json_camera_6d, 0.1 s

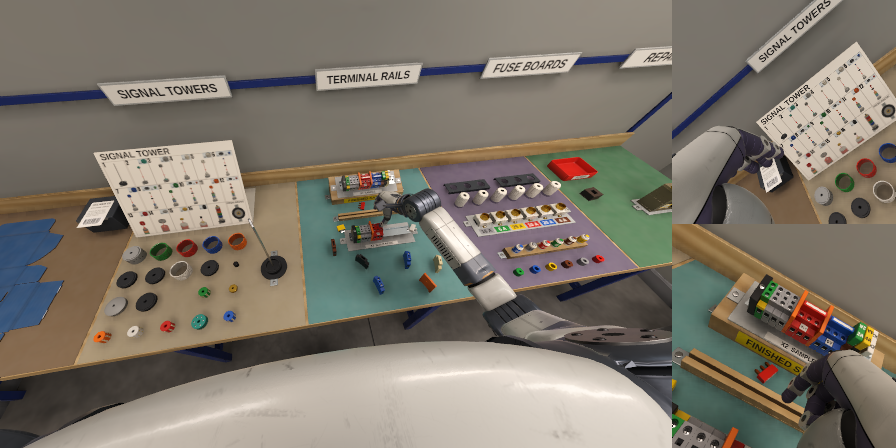R 151 -31 790, -20 54 82, -16 -84 51, 40, tips 16 9 124, 15 84 126, 6 44 74, -10 41 66, -22 39 59. L -549 -38 251, 0 58 81, 15 80 -58, 96, tips 15 12 123, 21 -106 124, 4 -106 125, -13 -107 122, -28 -104 102. Base. Head -9 54. Camera 703, 0 -58 -81
{"right": {"position": [0.151, -0.031, 0.790], "rotation": [-0.965, 0.027, -0.260, -0.162, -0.843, 0.514], "gripper": 0.040, "thumb": [0.016, 0.009, 0.124], "index": [0.015, 0.084, 0.126], "middle": [0.006, 0.044, 0.074], "ring": [-0.010, 0.041, 0.066], "little": [-0.022, 0.039, 0.059]}, "left": {"position": [-0.549, -0.038, 0.251], "rotation": [0.989, -0.120, 0.086, 0.147, 0.804, -0.576], "gripper": 0.096, "thumb": [0.015, 0.012, 0.123], "index": [0.021, -0.106, 0.124], "middle": [0.004, -0.106, 0.125], "ring": [-0.013, -0.107, 0.122], "little": [-0.028, -0.104, 0.102]}, "base": [0.000, 0.000, 0.000], "head": [-0.149, 0.950]}

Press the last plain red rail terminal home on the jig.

{"right": {"position": [0.151, -0.022, 0.800], "rotation": [-0.966, 0.028, -0.259, -0.160, -0.849, 0.504], "gripper": 0.039, "thumb": [0.014, 0.010, 0.125], "index": [0.015, 0.084, 0.126], "middle": [0.006, 0.043, 0.074], "ring": [-0.010, 0.041, 0.065], "little": [-0.021, 0.039, 0.059]}, "left": {"position": [-0.548, -0.042, 0.254], "rotation": [0.989, -0.119, 0.087, 0.147, 0.802, -0.578], "gripper": 0.096, "thumb": [0.015, 0.012, 0.123], "index": [0.021, -0.106, 0.124], "middle": [0.004, -0.106, 0.125], "ring": [-0.013, -0.107, 0.122], "little": [-0.028, -0.104, 0.102]}, "base": [0.000, 0.000, 0.000], "head": [-0.146, 0.950]}
